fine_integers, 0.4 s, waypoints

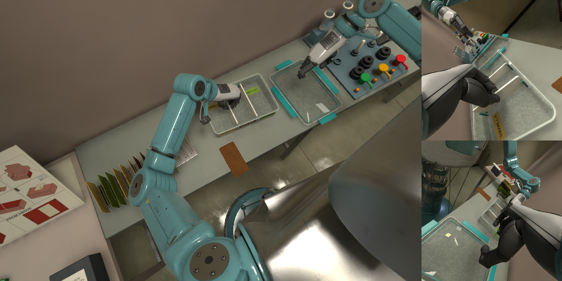R 429 -235 141, 0 0 -100, -8 100 0, 36, tips 15 12 112, 15 82 113, 6 44 74. L 472 28 56, 3 -5 -100, -3 100 -5, 0, tips 15 -39 125, 22 -53 125, 4 -54 125. Base. Camera 134 204 786, 32 -9 -94, -40 -91 -5
42855,-23504,14105,1204,-31391,-43,3582,1546,1196,11182,1540,8173,11280,616,4383,7447,47175,2769,5640,-439,31111,-760,0,1518,-3933,12457,2194,-5295,12513,424,-5435,12469,0,0,0

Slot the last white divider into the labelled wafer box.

42820,-23418,14123,1205,-31388,-43,3651,1541,1176,11213,1545,8213,11335,618,4385,7459,47174,2773,4568,-440,31119,-756,41,1605,-5193,12002,2042,-4433,12141,442,-5094,12320,-16,-14,0
